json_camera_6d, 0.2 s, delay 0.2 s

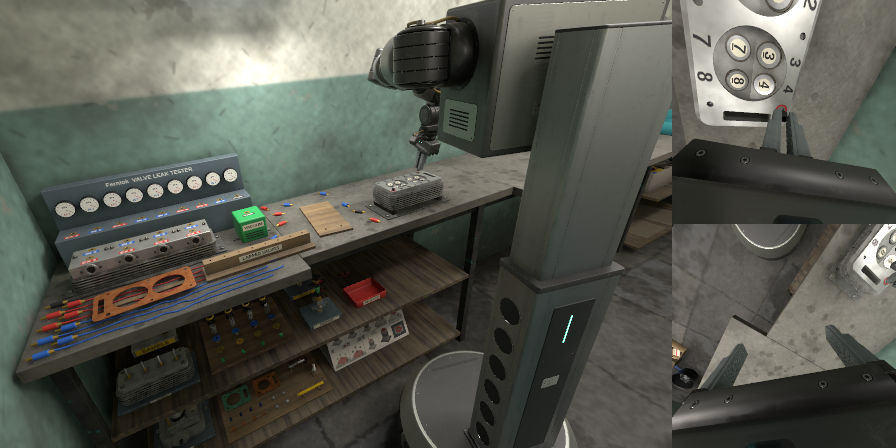R 589 -377 1185, 6 89 45, -97 -6 25, 110. L 328 -230 1323, -7 75 66, -48 -60 64, 9. Base. Camera 1341, -6 -89 -45
{"right": {"position": [0.589, -0.377, 1.185], "rotation": [-0.246, 0.450, -0.858, -0.967, -0.059, 0.247], "gripper": 0.110}, "left": {"position": [0.328, -0.230, 1.323], "rotation": [-0.875, 0.269, -0.403, -0.480, -0.602, 0.638], "gripper": 0.009}, "base": [0.000, 0.000, 0.000]}

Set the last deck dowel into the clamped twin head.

{"right": {"position": [0.588, -0.377, 1.185], "rotation": [-0.246, 0.450, -0.858, -0.967, -0.058, 0.247], "gripper": 0.110}, "left": {"position": [0.328, -0.219, 1.326], "rotation": [-0.874, 0.270, -0.403, -0.480, -0.602, 0.638], "gripper": 0.000}, "base": [0.000, 0.000, 0.000]}
